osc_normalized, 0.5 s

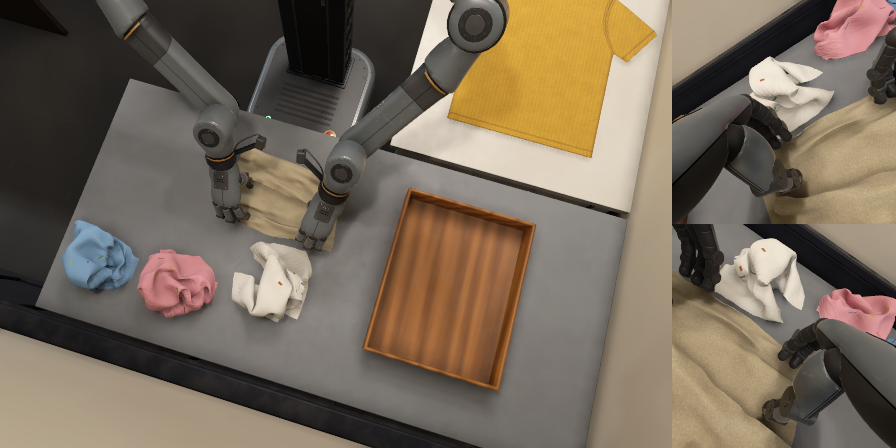R 571 54 22, -9 17 -98, 99 11 -7, 56, tips 17 11 124, 27 83 125, 6 83 124, -16 82 121. L 588 218 40, 1 -17 -98, -100 2 -1, 38, tips 17 -20 124, 26 -74 125, 6 -74 125, -15 -75 121. Base. Camera 787 349 1165, -19 -6 -98, -30 95 0

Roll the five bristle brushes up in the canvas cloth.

[-0.010, -0.004, -0.011, -0.001, -0.083, 0.001, -0.16, 0.000, 0.000, 0.000, 0.000, 0.000, 0.000, 0.000, 0.000, 0.000, 0.000, 0.000, 0.000, -0.008, -0.013, -0.128, 0.013, 0.036, 0.004, 0.22, 0.000, 0.000, 0.000, 0.000, 0.000, 0.000, 0.000, 0.000, 0.000, 0.000, 0.000, 0.000, 0.000, 0.000, 0.000]
